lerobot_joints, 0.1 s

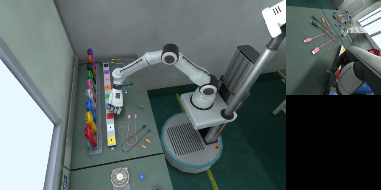R joints 24 46 83 -107 -72 51, 712 -119 35, 37 2 -93, 6 100 5, 0, tips 24 53 155, 26 79 157, 9 62 98, -14 58 88, -31 57 79. Torso joints 479. Base. Camera 675 661 1137, -15 -62 -77, -97 24 -1
{"j1.pos": 24.5, "j2.pos": 45.8, "j3.pos": 83.2, "j4.pos": -107.2, "j5.pos": -71.7, "j6.pos": 50.9, "grip.pos": 0, "thumb_x.pos": 24.4, "thumb_y.pos": 52.6, "thumb_z.pos": 154.6, "index_x.pos": 26.3, "index_y.pos": 79.4, "index_z.pos": 156.9, "middle_x.pos": 9.3, "middle_y.pos": 61.8, "middle_z.pos": 98.1, "ring_x.pos": -14.4, "ring_y.pos": 57.7, "ring_z.pos": 87.5, "little_x.pos": -30.5, "little_y.pos": 57.0, "little_z.pos": 79.4, "t1.pos": 479.5, "forward.pos": 0.0, "left.pos": 0.0, "turn_left.pos": 0.0}

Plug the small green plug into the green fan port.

{"j1.pos": 24.5, "j2.pos": 45.8, "j3.pos": 83.1, "j4.pos": -107.2, "j5.pos": -71.9, "j6.pos": 51.2, "grip.pos": 0, "thumb_x.pos": 24.3, "thumb_y.pos": 53.4, "thumb_z.pos": 153.8, "index_x.pos": 26.3, "index_y.pos": 77.2, "index_z.pos": 155.7, "middle_x.pos": 9.2, "middle_y.pos": 61.8, "middle_z.pos": 98.8, "ring_x.pos": -13.7, "ring_y.pos": 58.1, "ring_z.pos": 87.8, "little_x.pos": -30.0, "little_y.pos": 56.9, "little_z.pos": 79.4, "t1.pos": 479.4, "forward.pos": -0.1, "left.pos": -0.1, "turn_left.pos": 0.0}
